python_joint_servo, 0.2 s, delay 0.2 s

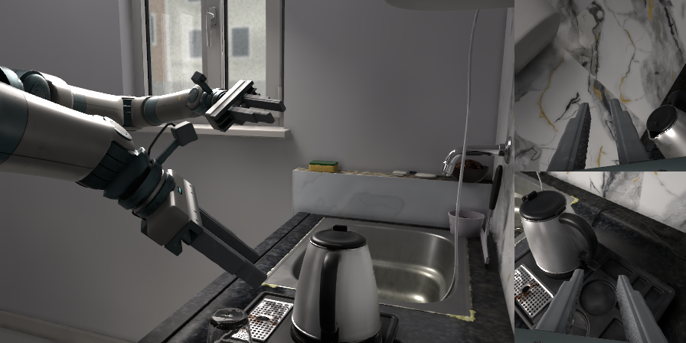R joints 96 33 -108 125 -144 56 -86, 635 -14 215, 62 42 -66, 40 -90 -19, 44. L joints -6 81 10 125 -72 13 -61, 599 350 410, 78 -62 -6, -52 -60 -61, 26. Torso joints 781. Camera 778 -622 463, -21 96 -18, 98 21 0
right.servo_j([1.682, 0.579, -1.890, 2.176, -2.517, 0.973, -1.497])
right.gripper.move(0.044)
left.servo_j([-0.101, 1.416, 0.172, 2.179, -1.253, 0.222, -1.064])
left.gripper.move(0.026)
torso.move(0.781)

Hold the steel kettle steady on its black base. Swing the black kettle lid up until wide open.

right.servo_j([1.643, 0.583, -1.888, 2.167, -2.602, 0.955, -1.486])
left.servo_j([0.205, 1.521, -0.266, 2.187, -1.293, 0.005, -0.934])
